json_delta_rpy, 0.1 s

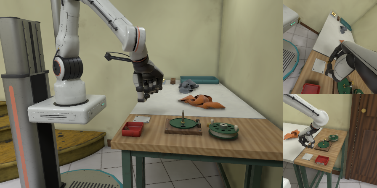R 451 -93 85, 4 -1 -100, 22 98 0, 0, tips 25 53 154, 26 82 156, 9 62 90, -14 59 81, -31 59 73. Base. Camera 564 -910 310, -15 96 -22, 99 15 -2

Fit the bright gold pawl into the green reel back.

{"arm": {"position": {"x": 13.9, "y": -8.8, "z": 13.9}, "rotation": {"roll": 0.2, "pitch": -2.6, "yaw": -7.5}, "middle": {"middle_x": 0.0, "middle_y": 1.2, "middle_z": -1.0}, "ring": {"ring_x": -0.1, "ring_y": 1.5, "ring_z": -0.9}}}
